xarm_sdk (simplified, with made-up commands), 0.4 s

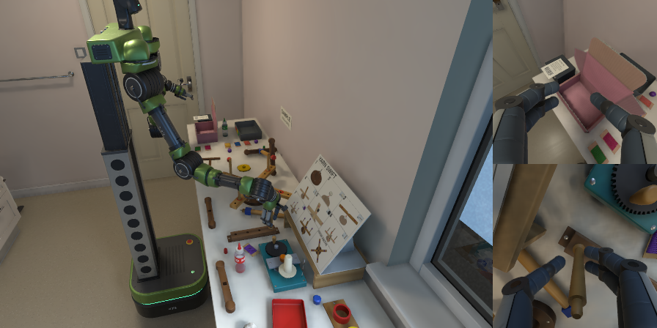R 544 -496 70, 4 4 -100, -80 -60 -6, 25, tips 0 -22 146, 12 21 146, -12 21 147. L 276 556 322, 51 57 -64, 74 -67 0, 42, tips 0 30 145, 12 -29 147, -12 -29 147. Base. Camera 206 -1499 996, 19 84 -51, 97 -23 -2
right.set_servo_cartesian([544.1, -495.5, 69.6, -176.7, 0.2, -53.3])
right.set_gripper_position(171)
right.move_thumb(0.0, -21.7, 145.5)
right.move_index(11.5, 20.8, 146.4)
right.move_middle(-11.5, 20.7, 146.5)
left.set_servo_cartesian([276.4, 556.0, 321.9, -179.8, -50.2, 47.8])
left.set_gripper_position(283)
left.move_thumb(0.0, 29.8, 145.4)
left.move_index(11.5, -29.1, 146.8)
left.move_middle(-11.5, -29.5, 146.7)
base.move(0.0, 0.0, 0.0)

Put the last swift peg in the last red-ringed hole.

right.set_servo_cartesian([543.9, -495.7, 51.1, -176.7, 0.1, -53.4])
right.set_gripper_position(173)
right.move_thumb(0.0, -22.1, 145.0)
right.move_index(11.5, 21.2, 146.4)
right.move_middle(-11.5, 21.4, 146.3)
left.set_servo_cartesian([276.2, 556.1, 321.9, -179.8, -50.2, 47.9])
left.move_thumb(0.0, 29.4, 145.4)
left.move_index(11.5, -29.0, 146.8)
left.move_middle(-11.5, -29.3, 146.7)
